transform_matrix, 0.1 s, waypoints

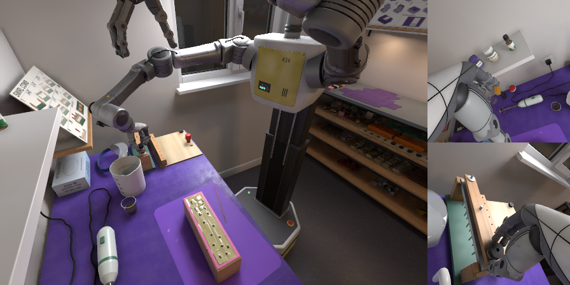R 651 -325 144, 0 2 -100, -84 -54 -1, 34, tips 14 26 134, 26 76 136, 7 76 135, -11 43 71. L 675 -6 606, 0 0 -100, -100 0 0, 104, tips 9 10 133, 25 -112 135, 6 -113 135, -11 -113 131. Base. Camera 893 461 687, -54 -61 -58, -74 67 -1
right matrix: 0.544 -0.839 0.001 0.651 -0.839 -0.544 0.018 -0.325 -0.014 -0.011 -1.000 0.144; gripper: 0.034; thumb: 0.014 0.026 0.134; index: 0.026 0.076 0.136; middle: 0.007 0.076 0.135; ring: -0.011 0.043 0.071
left matrix: 0.000 -1.000 -0.002 0.675 -1.000 0.000 0.002 -0.006 -0.002 0.002 -1.000 0.606; gripper: 0.104; thumb: 0.009 0.010 0.133; index: 0.025 -0.112 0.135; middle: 0.006 -0.113 0.135; ring: -0.011 -0.113 0.131
base: 0.000 0.000 0.000

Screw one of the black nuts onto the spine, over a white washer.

right matrix: 0.868 -0.497 0.002 0.651 -0.497 -0.868 0.001 -0.326 0.001 -0.001 -1.000 0.146; middle: 0.007 0.077 0.135; ring: -0.011 0.043 0.070
